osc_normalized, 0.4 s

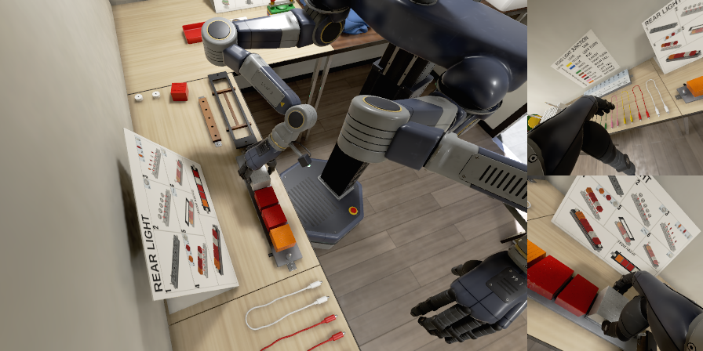R 435 -36 79, 0 0 -100, 95 -30 0, 52, tips 15 13 124, 23 80 125, 6 80 125, -10 43 56, -22 42 51. L 401 438 299, 0 0 -100, -100 0 0, 96, tips 15 12 123, 21 -106 124, 4 -106 125, -13 -107 122, -28 -104 102. Base. Camera 693 272 792, -33 -36 -87, -79 61 4

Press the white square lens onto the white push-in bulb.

[0.015, 0.000, -0.098, 0.029, 0.105, -0.011, 0.22, 0.000, 0.000, 0.000, 0.000, 0.000, 0.000, 0.000, 0.000, 0.000, 0.000, 0.000, 0.000, 0.000, 0.000, 0.000, 0.000, 0.000, 0.000, 0.000, 0.000, 0.000, -1.00, 0.000, 0.000, 0.000, 0.000, 0.000, 0.000, 0.000, 0.000, 0.000, 0.000, 0.000, 0.000, 0.000, 0.000, 0.000, 0.000, 0.000, 0.000]
